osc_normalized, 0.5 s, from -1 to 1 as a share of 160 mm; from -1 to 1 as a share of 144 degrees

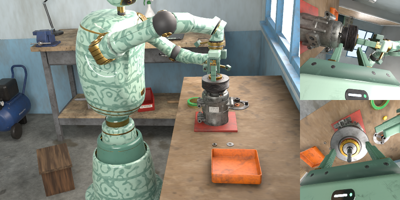R 522 -81 236, -1 -2 -100, 6 100 -2, 92. L 504 27 200, 19 -98 0, 0 0 100, 44. Base. Camera 680 -1615 797, -27 88 -40, 96 26 -7

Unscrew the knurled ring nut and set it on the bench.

[0.001, -0.001, 0.002, -0.002, -0.004, -0.312, -0.06, 0.000, 0.000, 0.000, 0.000, 0.000, 0.000, 0.19, 0.000, 0.000, 0.000]
